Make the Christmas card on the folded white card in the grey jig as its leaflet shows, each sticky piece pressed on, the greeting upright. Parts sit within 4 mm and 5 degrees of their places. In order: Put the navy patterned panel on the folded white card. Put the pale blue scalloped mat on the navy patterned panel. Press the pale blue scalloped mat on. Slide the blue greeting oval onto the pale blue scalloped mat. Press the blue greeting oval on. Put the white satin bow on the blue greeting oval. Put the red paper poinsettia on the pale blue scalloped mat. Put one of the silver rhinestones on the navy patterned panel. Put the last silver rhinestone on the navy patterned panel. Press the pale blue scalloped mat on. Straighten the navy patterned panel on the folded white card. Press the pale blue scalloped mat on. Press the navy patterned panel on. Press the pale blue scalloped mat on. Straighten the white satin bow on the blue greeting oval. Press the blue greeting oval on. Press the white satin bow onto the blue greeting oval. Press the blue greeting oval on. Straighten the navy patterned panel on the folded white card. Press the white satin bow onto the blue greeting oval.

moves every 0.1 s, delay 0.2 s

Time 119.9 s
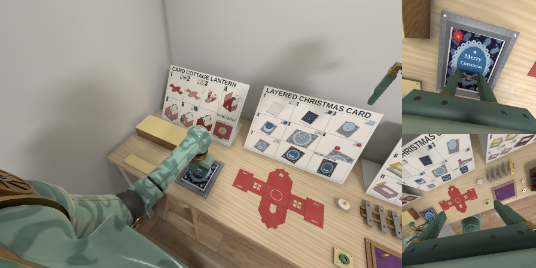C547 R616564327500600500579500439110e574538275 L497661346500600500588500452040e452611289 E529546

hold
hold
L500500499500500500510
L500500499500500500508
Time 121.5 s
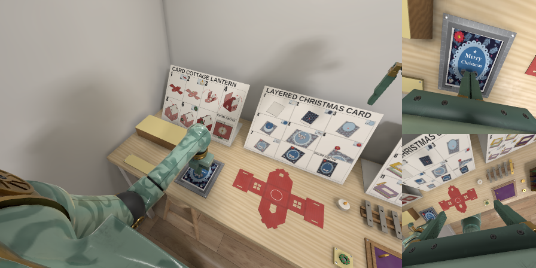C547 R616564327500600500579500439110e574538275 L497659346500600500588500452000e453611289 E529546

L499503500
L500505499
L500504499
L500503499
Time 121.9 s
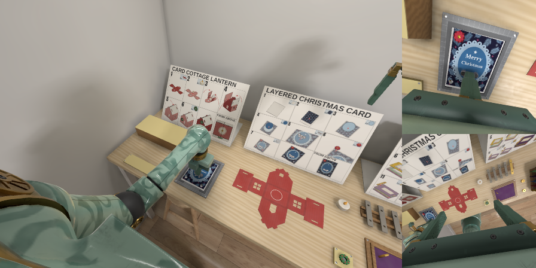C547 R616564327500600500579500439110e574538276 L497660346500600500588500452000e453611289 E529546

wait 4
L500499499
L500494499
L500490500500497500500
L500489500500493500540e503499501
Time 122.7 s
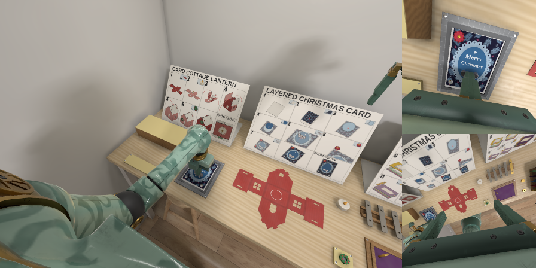C547 R616564327500600500579500439110e574538275 L497660346500600500588500452000e453611289 E529546

L501492500500489500540
L501496501500485500540
L501498501500483500540
L501498501500482501540
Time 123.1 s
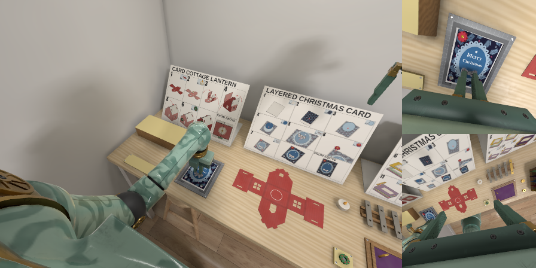C547 R616564327500600500579500439110e574538276 L498656346500600500593500463040e455611289 E529546

L500498501500482501528
L501498501500482500500
L501498501500482500500
L501498501500483501500
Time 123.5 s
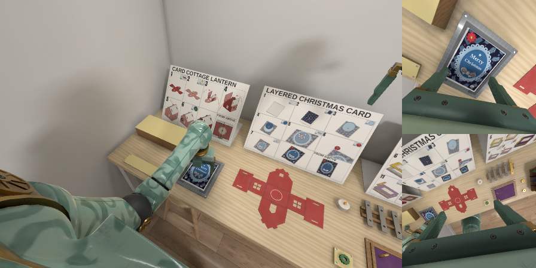C547 R616564327500600500579500439110e574538275 L498655347500600500599500489096e459611287 E529546

L500498501500483501500
L500498501500482500500
L501498501500482500500
L501499501501483501500
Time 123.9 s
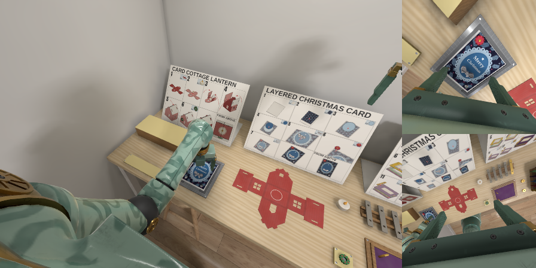C547 R616564327500600500579500439110e574538275 L498655348499600499599501515096e463611286 E529546

L501500501501483501500
L501501501500482500500e505499500
L501502501500482500500
L500502501500482501500
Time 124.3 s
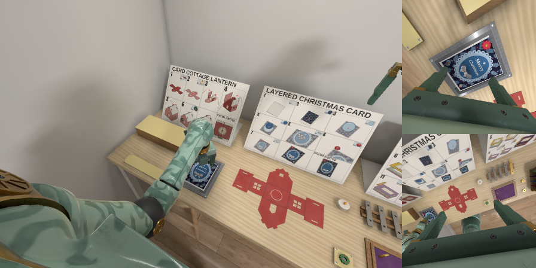C547 R616564327500600500579500439110e574538275 L499655348499600499591501541096e467611285 E529546

L501501501500483501500
L501501501500483500500
L501502501500482500500
L500502501501482501500
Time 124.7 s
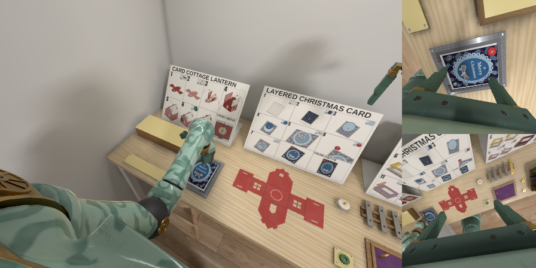C547 R616564327500600500579500439110e574538275 L499655349499600498577502563096e470610285 E529546

L500501502501483501500
L501501501500484500500
L501502501500488500500
L500504501500492500500e498500501
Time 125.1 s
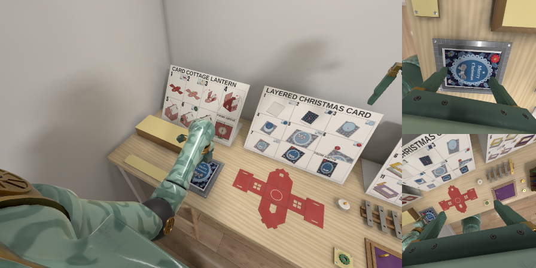C547 R616564327500600500579500439110e574538275 L499656350499600498558502582096e473609284 E529546

L500507500500495500500e495502502
L499509500
L499510499
L500509499
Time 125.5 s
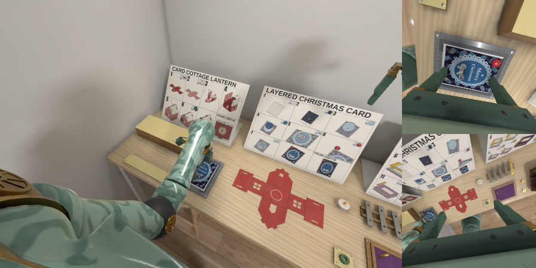C547 R616564327500600500579500439110e574538275 L499659350499600498548503588096e472609285 E529546

L500506499
L500502500
hold
hold
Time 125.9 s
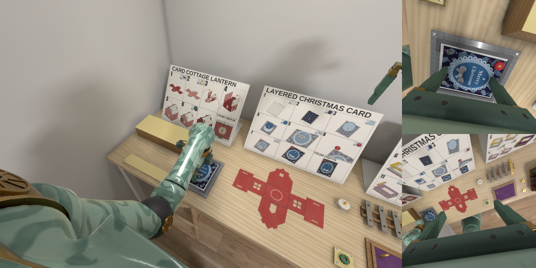C547 R616563327500600500579500439110e574538275 L499662350499600498548503588096e471609285 E529546

hold
hold
hold
hold
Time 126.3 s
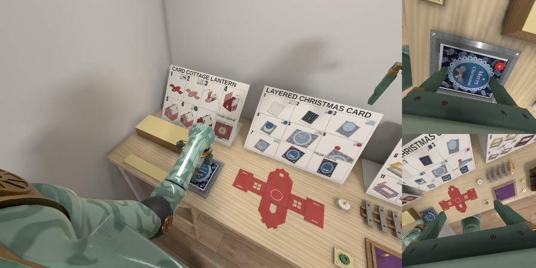C547 R616564327500600500579500439110e574538275 L499662350499600498548503588096e471609285 E529546

hold
hold
L500499500
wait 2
L500499499500500500497
L500499499500500500496
hold
L500499500500500500497
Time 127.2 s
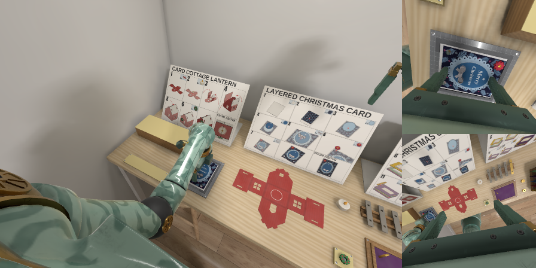C547 R616564327500600500579500439110e574538275 L499662350499600498548503588092e471609285 E529546

hold
L500500500500500500497
hold
hold
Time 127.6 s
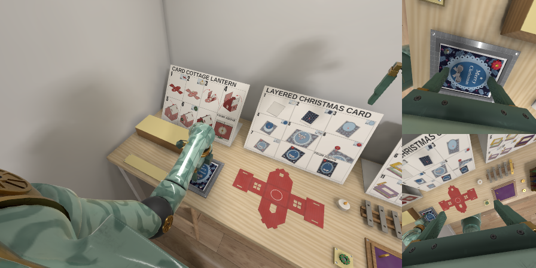C547 R616564327500600500579500439110e574538275 L499662350499600498548503588086e471609285 E529546

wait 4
L500499499502500500500
L501498499503500499510
L502499500503500498500
hold
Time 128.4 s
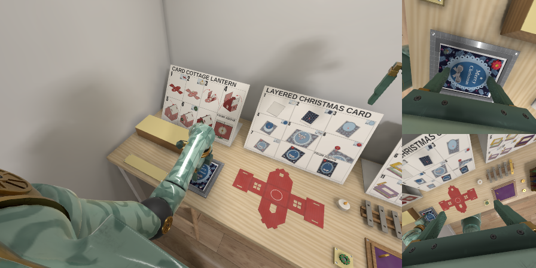C547 R616564327500600500579500439110e574538275 L500661350499600500548500588096e470610284 E529546

L501501500501500499500
hold
L500500500501500500500
hold
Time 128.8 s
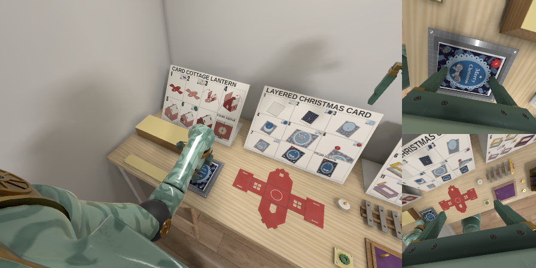C547 R616564327500600500579500439110e574538275 L500662350501600502548498588096e470610283 E529546

hold
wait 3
L500499500500500500497
L500499500500500500496
hold
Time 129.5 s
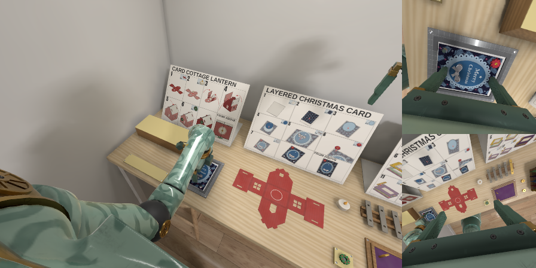C547 R616564327500600500579500439110e574538275 L500662350501600502548497587093e470610283 E529546

L500500499500500500497
hold
hold
hold
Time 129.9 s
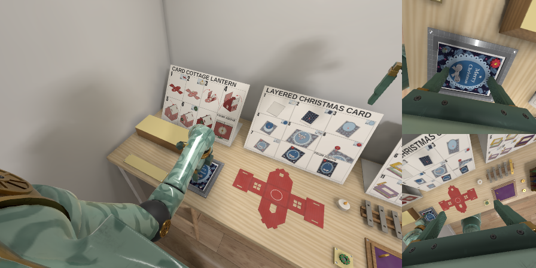C547 R616564327500600500579500439110e574538275 L500662350501600502548497587089e470610283 E529546

hold
hold
hold
L500499500500500500507
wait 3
L500500500
hold
L500500500
L500500500
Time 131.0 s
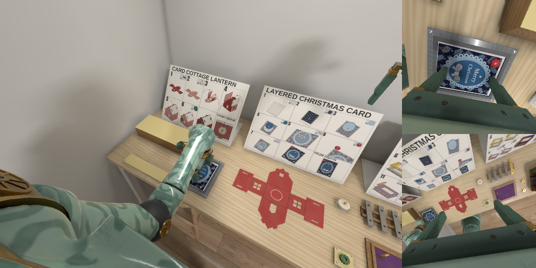C547 R616564327500600500579500439110e574538275 L501662350501600502548498588096e470610283 E529546

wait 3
L500499500500500500497
hold
L500500500500500500497
hold
L499500499500500500497
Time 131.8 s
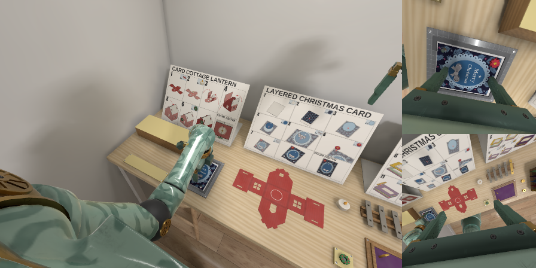C547 R616564327500600500579500439110e574538275 L501662351501600502548498588090e470610284 E529546

hold
hold
hold
hold
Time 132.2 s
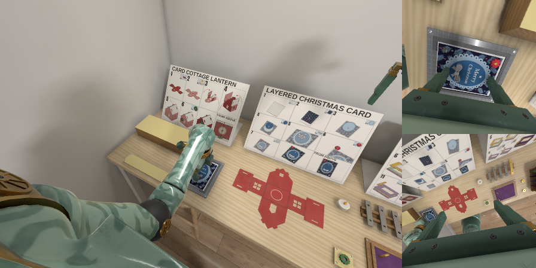C547 R616564327500600500579500439110e574538275 L500662350501600502548498587087e470610283 E529546

hold
L500498500
L501497499
L505497498
L507499496501500500509
L506501496
L503503497
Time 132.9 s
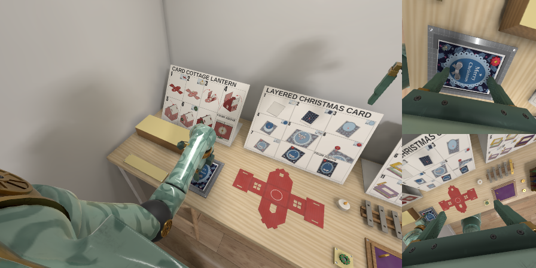C547 R616564327500600500579500439110e574538275 L502661350501600503548497588089e471610283 E529546

L501502499
hold
hold
L501499501
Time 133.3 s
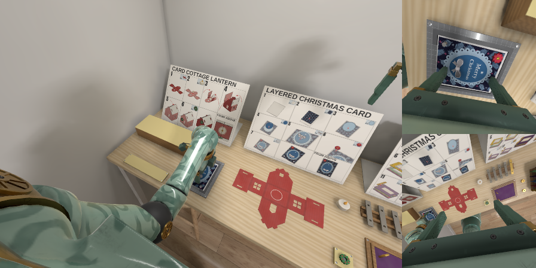C547 R616564327500600500579500439110e574538275 L503662349501600503548497587096e471610282 E529546

L501499502
hold
L501499501
L501499501
L501500501
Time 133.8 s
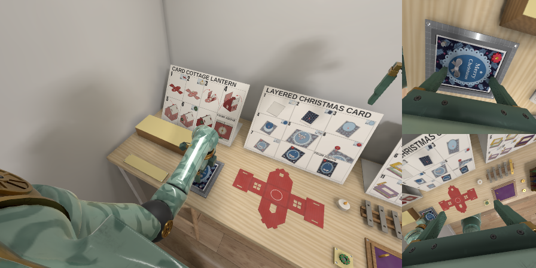C547 R616564327500600500579500439110e574538275 L503662350501600503548497587096e471610283 E529546

hold
hold
hold
hold
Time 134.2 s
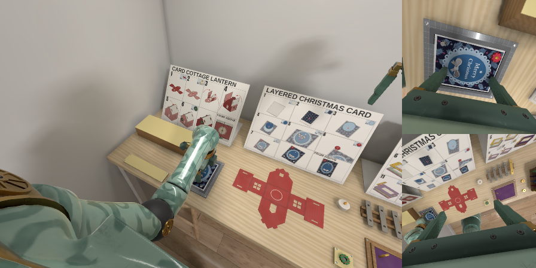C547 R616564327500600500579500439110e574538275 L504662350501600503548497587096e471610284 E529546

hold
L499498498
L498498496500500500514
L498499495
L499501495
L500501496
L502500498
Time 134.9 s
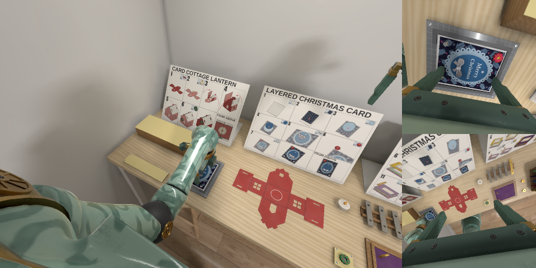C547 R616564327500600500579500439110e574538275 L503662349501600503548497587110e471610282 E529546

L502499499
L502499499
hold
L501500499
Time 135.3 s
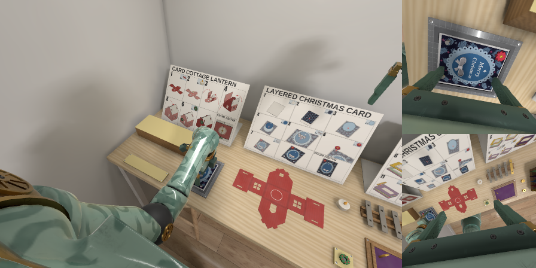C547 R616564327500600500579500439110e574538275 L504662348501600503548497587110e471610281 E529546

L500500499
hold
hold
L499500500499499500500
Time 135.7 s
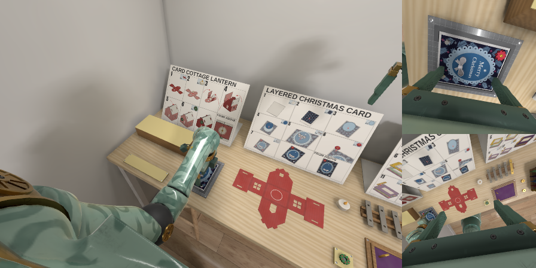C547 R616564327500600500579500439110e574538275 L504662348501600503548497587110e472610281 E529546

L498500501
L498499501498500500500
L498499501498500501500
hold
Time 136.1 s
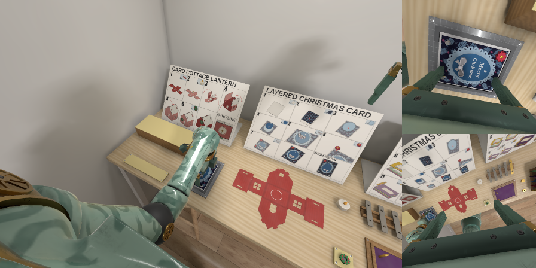C547 R616564327500600500579500439110e574538275 L504662348501600502548498588110e472610282 E529546

L500500500
L500501499
L500503499
L499504499
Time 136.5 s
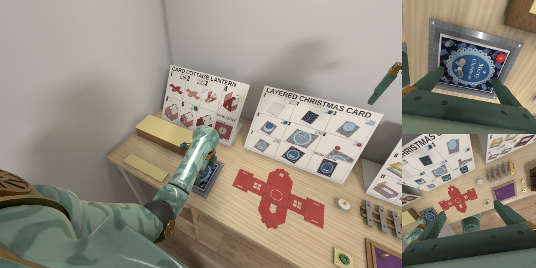C547 R616564327500600500579500439110e574538275 L503662348500600500548500588110e472610283 E529546

L499504500
L499504499
hold
hold
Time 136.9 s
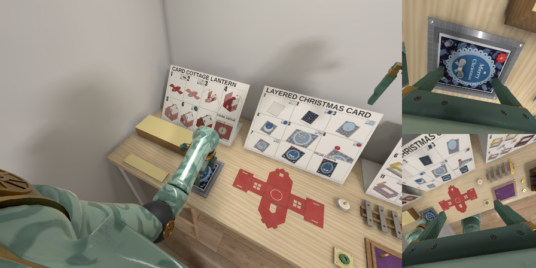C547 R616563327500600500579500439110e574538276 L504663349500600501548499588110e472610283 E529546

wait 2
L499501499
L499499499
L499497500
L500494500
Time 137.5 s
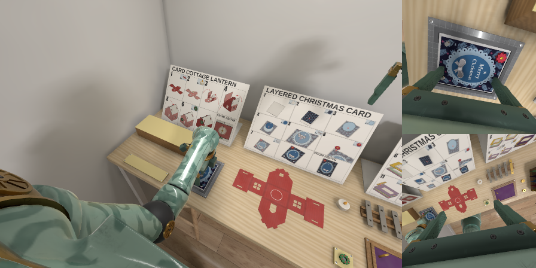C547 R616564327500600500579500439110e574538275 L503663348500600501548499588110e472610282 E529546

L500488499e501499500
L498485498
L495489498
L493495496500500500460
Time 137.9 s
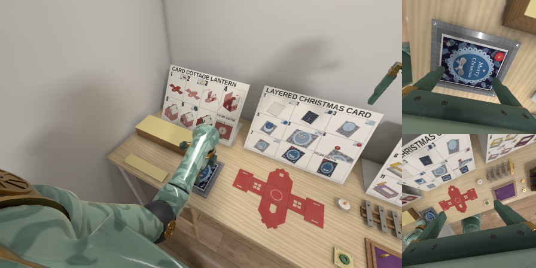C547 R616564327500600500579500439110e574538275 L503658348500600500548500588110e473610282 E529546

L492498495500500500460
L491499495500500500460
L490500496500500500460
L491501496500500500460
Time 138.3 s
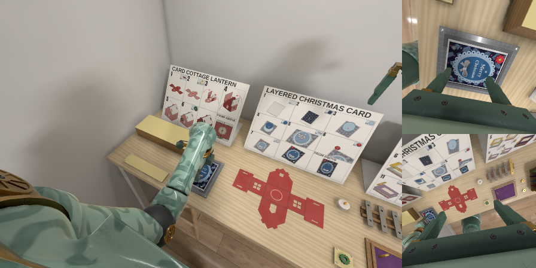C547 R616564327500600500579500439110e574538275 L500657346500600501548499588070e472611279 E529546

L494503497500500500460
L497505498
hold
L500501500
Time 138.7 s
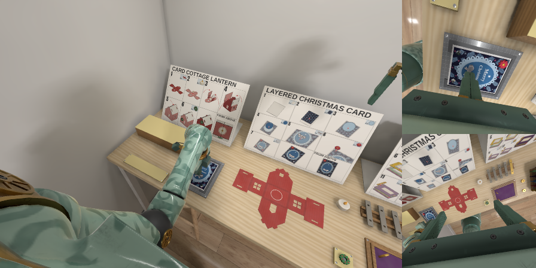C547 R616564327500600500579500439110e574538275 L497658345500600501548499588000e471612278 E529546

L500501500
L500503500
L500504499
L500504499
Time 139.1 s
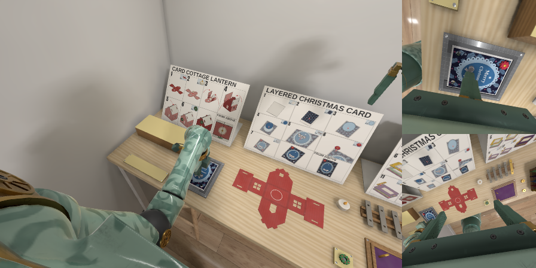C547 R616564327500600500579500439110e574538275 L497659345500600501548499588000e470612278 E529546

hold
hold
hold
hold
hold
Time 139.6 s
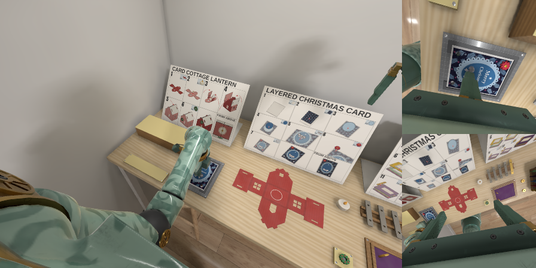C547 R616564327500600500579500439110e574538276 L497660345500600501548499588000e470612278 E529546

L500499500
L499493500
L499484500
L499476501e506497503
L495470505e505495508
L490467509499500501540e507494511
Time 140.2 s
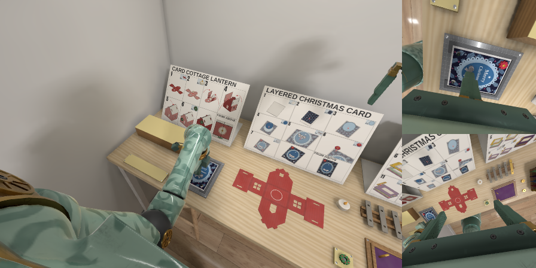C547 R616564327500600500579500439110e574538275 L497655345501600501548499588000e472611278 E529546

L491472509499500500540
L493481506500500500540
L497490502500500501540
L498496500500500501540
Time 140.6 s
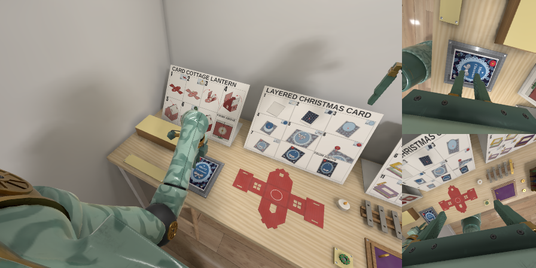C547 R616564327500600500579500439110e574538275 L494643348501600500548499588047e476609281 E529546

L499499500500500500534
hold
L500500500
hold
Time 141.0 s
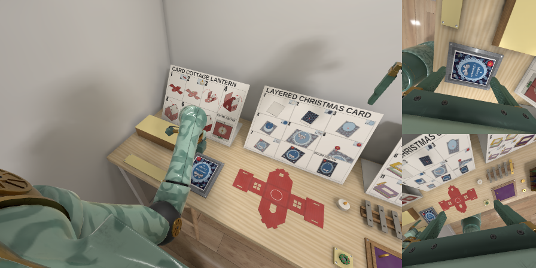C547 R616564327500600500579500439110e574538275 L493642349500600500548499588110e476608282 E529546

hold
hold
hold
hold
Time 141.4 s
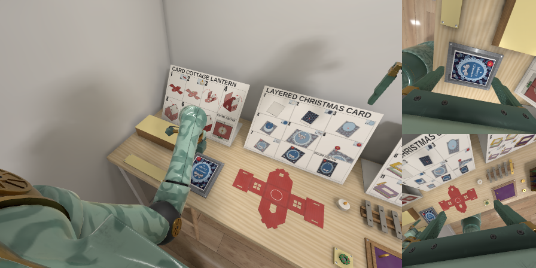C547 R616564327500600500579500439110e574538275 L493642349500600500548500588110e476608282 E529546

hold
hold
hold
hold
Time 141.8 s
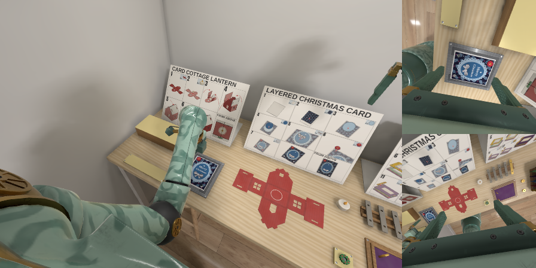C547 R616564327500600500579500439110e574538275 L493642349500600500548499588110e476608282 E529546

done
